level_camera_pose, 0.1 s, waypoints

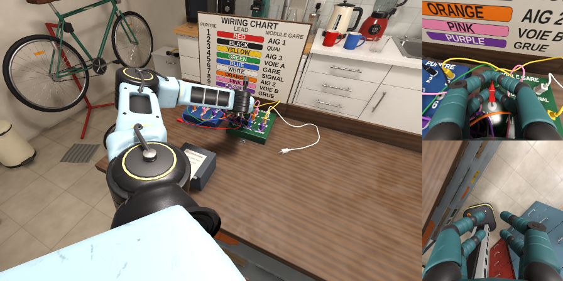R 430 338 -205, 0 100 0, 18 0 -98, 25, tips 19 -20 131, 19 20 131, -19 20 131, -19 -20 131. L 140 453 695, 24 57 79, 96 0 -29, 0, tips 19 2 130, 19 -8 131, -19 -12 131, -19 10 131. Base. Head 66 44. Camera 533, 0 69 72, 100 0 0
R608585199500600500518500402025t500500500i500500500m500500500r500500500 L535613424524557579596500471000t500500500i500500500m500500500r500500500 B500500500 E500500

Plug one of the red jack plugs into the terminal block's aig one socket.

R608585199500600501518501402025i500501500 L535614423523558578596500472000t500477485i500535475m500535476r500466476 E499500
